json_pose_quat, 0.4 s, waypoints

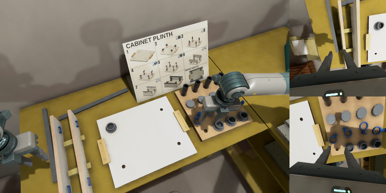R 454 -271 98, 0 1 -100, -34 -94 -1, 58. L 531 422 169, 0 0 -100, 0 -100 0, 44. Base. Camera 245 114 817, 50 -19 -84, -37 -93 -1
{"right": {"position": [0.454, -0.271, 0.098], "rotation": [0.004, -0.985, 0.172, -0.001], "gripper": 0.058}, "left": {"position": [0.531, 0.422, 0.169], "rotation": [0.001, 1.000, 0.001, 0.001], "gripper": 0.044}, "base": [0.000, 0.000, 0.000]}

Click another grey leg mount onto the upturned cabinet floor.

{"right": {"position": [0.429, -0.332, 0.076], "rotation": [0.000, -0.985, 0.172, 0.002]}, "left": {"position": [0.531, 0.422, 0.170]}}
